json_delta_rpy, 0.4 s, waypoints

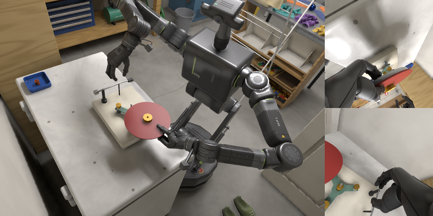R 431 -233 1078, 0 -1 -100, 98 -19 0, 31, tips 15 24 125, 24 69 125, 6 70 126, -10 40 66, -22 39 59. L 466 42 997, 4 -97 24, -1 24 97, 10, tips 15 -35 124, 23 -60 125, 5 -60 125, -10 -43 56, -22 -41 51. Base. Camera 914 362 1756, -54 -38 -75, -67 74 10

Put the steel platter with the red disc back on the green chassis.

{"right": {"position": {"x": -0.3, "y": -0.9, "z": 0.1}, "thumb": {"thumb_x": -0.7, "thumb_y": -0.2, "thumb_z": 0.0}, "index": {"index_x": 0.5, "index_y": -0.1, "index_z": 0.0}, "middle": {"middle_x": 0.0, "middle_y": -0.1, "middle_z": 0.0}, "ring": {"ring_x": 0.0, "ring_y": 0.0, "ring_z": 0.2}, "little": {"little_x": 0.4, "little_y": -0.1, "little_z": -0.2}}, "left": {"position": {"x": -22.2, "y": -116.1, "z": 6.8}, "rotation": {"roll": -0.9, "pitch": -0.1, "yaw": 0.0}, "grip": 0.00, "thumb": {"thumb_x": 7.1, "thumb_y": -46.0, "thumb_z": -28.0}, "index": {"index_x": -4.8, "index_y": 30.2, "index_z": -16.1}, "middle": {"middle_x": 0.1, "middle_y": 25.1, "middle_z": -15.0}, "ring": {"ring_x": -0.1, "ring_y": -0.3, "ring_z": -0.3}, "little": {"little_x": 0.7, "little_y": 0.8, "little_z": 0.6}}}
